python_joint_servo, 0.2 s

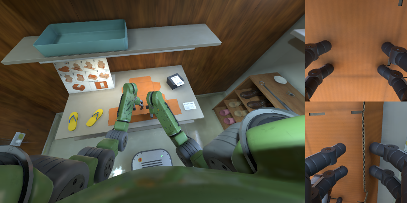R joints -24 -27 55 81 133 124 -20, 432 -63 77, 18 0 -98, -98 0 -18, 30, tips 19 -21 146, 18 26 146, -18 26 146, -18 -21 147. L joints -16 15 10 78 135 128 61, 516 72 18, 1 -1 -100, 0 100 -1, 66, tips 19 41 146, 18 -41 147, -18 -41 146, -18 40 146. Torso joints 752. Base. Camera 98 -10 783, 51 -7 -86, -14 -99 0
right.servo_j([-0.413, -0.475, 0.968, 1.414, 2.319, 2.159, -0.357])
right.gripper.move(0.030)
right.move_thumb(0.019, -0.021, 0.146)
right.move_index(0.018, 0.026, 0.146)
right.move_middle(-0.018, 0.026, 0.146)
right.move_ring(-0.018, -0.021, 0.147)
left.servo_j([-0.279, 0.258, 0.171, 1.361, 2.349, 2.231, 1.058])
left.gripper.move(0.066)
left.move_thumb(0.019, 0.041, 0.146)
left.move_index(0.018, -0.041, 0.147)
left.move_middle(-0.018, -0.041, 0.146)
left.move_ring(-0.018, 0.040, 0.146)
torso.move(0.752)
base.move(0.000, 0.000, 0.000)

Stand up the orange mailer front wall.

right.servo_j([-0.447, -0.555, 0.986, 1.479, 2.297, 2.187, -0.341])
right.gripper.move(0.026)
right.move_thumb(0.019, -0.016, 0.146)
right.move_index(0.018, 0.026, 0.147)
right.move_middle(-0.018, 0.027, 0.146)
right.move_ring(-0.018, -0.016, 0.147)
left.servo_j([-0.280, 0.259, 0.161, 1.352, 2.354, 2.214, 1.064])
left.gripper.move(0.067)
left.move_index(0.018, -0.042, 0.148)
left.move_middle(-0.018, -0.041, 0.147)
left.move_ring(-0.018, 0.043, 0.147)
